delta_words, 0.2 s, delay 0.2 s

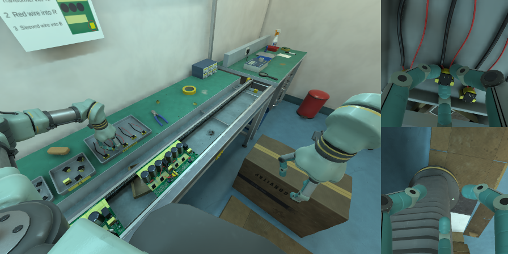R 301 400 187, 1 100 0, 51 0 -86, 55, tips 0 -36 147, 30 17 147, -31 18 147. L -397 590 469, 0 100 0, -9 0 100, 16, tips 0 17 147, 12 -7 147, -15 -8 146. Base. Head 22 42. Camera 681, 0 69 72, 100 0 0

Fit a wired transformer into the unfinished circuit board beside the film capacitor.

R left 4 up 7 away 10 tipaway 2 cw 13 tipleft 8t500499500i500501500m500500500 L up 17 tipaway 0 close 15t500493497i492505496m508505496 B500500500 E500500
